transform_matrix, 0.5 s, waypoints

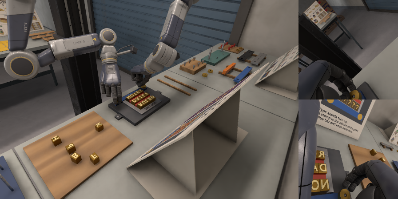R 311 -81 891, 7 -4 -100, 81 -59 8, 31, tips 14 24 125, 23 69 125, 6 70 125, -10 40 66, -22 39 59. L 311 69 890, -10 1 -99, 98 -15 -10, 0, tips 8 -52 118, 24 -60 125, 6 -58 126, -11 -43 56, -22 -42 50. Base. Camera 771 -430 1305, -51 62 -59, 75 66 5
right matrix: 0.587 0.806 0.075 0.311 0.810 -0.586 -0.037 -0.081 0.014 0.082 -0.997 0.891; gripper: 0.031; thumb: 0.014 0.024 0.125; index: 0.023 0.069 0.125; middle: 0.006 0.070 0.125; ring: -0.010 0.040 0.066; little: -0.022 0.039 0.059
left matrix: 0.154 0.983 -0.101 0.311 0.988 -0.154 0.010 0.069 -0.006 -0.101 -0.995 0.890; gripper: 0.000; thumb: 0.008 -0.052 0.118; index: 0.024 -0.060 0.125; middle: 0.006 -0.058 0.126; ring: -0.011 -0.043 0.056; little: -0.022 -0.042 0.050
base: 0.000 0.000 0.000

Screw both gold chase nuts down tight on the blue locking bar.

right matrix: 0.177 0.981 0.083 0.311 0.984 -0.177 0.002 -0.080 0.016 0.081 -0.997 0.902; thumb: 0.015 0.024 0.125; index: 0.023 0.070 0.125; middle: 0.007 0.070 0.125; ring: -0.010 0.041 0.065; little: -0.021 0.039 0.059
left matrix: 0.153 0.984 -0.090 0.317 0.988 -0.152 0.016 0.074 0.002 -0.091 -0.996 0.890; gripper: 0.032; thumb: 0.014 -0.021 0.125; index: 0.024 -0.071 0.125; middle: 0.007 -0.069 0.125; ring: -0.010 -0.040 0.063; little: -0.021 -0.039 0.059
